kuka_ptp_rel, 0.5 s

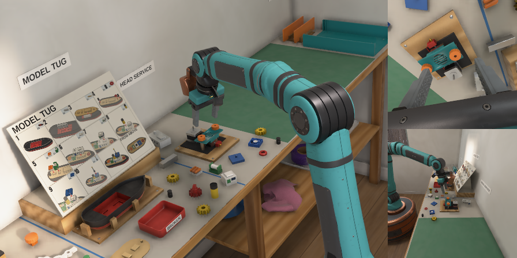R joints 0 9 92 2 65 -9, 801 6 147, 25 4 -97, -15 99 0, 68. Camera -713 709 1051, 80 -35 -49, -46 -88 -12

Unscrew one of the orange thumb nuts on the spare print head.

PTP_REL {A1 4.14, A2 8.77, A3 -11.31, A4 -1.74, A5 14.75, A6 -5.40}
GRIP(60.0)
